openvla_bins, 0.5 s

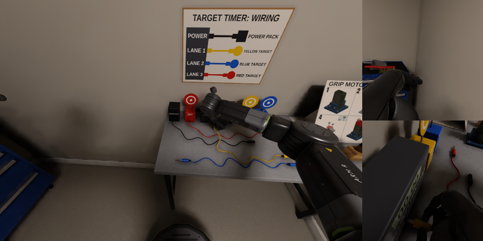R 186 18 687, -19 38 91, 97 23 11, 2, tips 17 34 106, 19 57 106, 6 45 64, -10 43 57, -22 41 51. L -480 -73 269, -16 -8 98, 93 33 18, 96, tips 15 12 123, 21 -106 124, 4 -106 125, -13 -107 122, -28 -104 102. Base. Head 0 38. Camera 503, 0 -74 -67

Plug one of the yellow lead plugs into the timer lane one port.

128 122 134 128 128 128 1 129 135 123 130 121 123 128 128 127 128 128 127 128 128 128 128 128 128 128 128 128 255 128 128 128 128 128 128 128 128 128 128 128 128 128 128 128 128 128 128 128 128
